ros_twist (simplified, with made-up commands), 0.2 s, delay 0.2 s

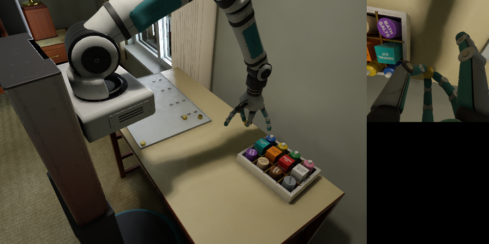R 603 -128 119, 0 1 -100, 74 68 1, 18, tips 0 -16 146, 90 -29 145, 11 14 147, -10 13 146, -89 -29 145. Base. Camera -123 -594 799, 48 60 -64, 78 -62 0

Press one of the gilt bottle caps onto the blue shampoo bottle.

twist: {linear: {x: 0.068, y: -0.181, z: -0.001}, angular: {x: 0.04, y: 0.02, z: 0.05}}
gripper: {position: 0.003}
thumb: {thumb_x: 0.000, thumb_y: 0.000, thumb_z: 0.000}
index: {index_x: 0.000, index_y: 0.000, index_z: 0.000}
middle: {middle_x: 0.000, middle_y: 0.000, middle_z: 0.000}
ring: {ring_x: 0.000, ring_y: 0.000, ring_z: 0.000}
little: {little_x: 0.000, little_y: 0.000, little_z: 0.000}
cmd_vel: {linear: {x: 0.000, y: 0.000}, angular: {z: 0.00}}
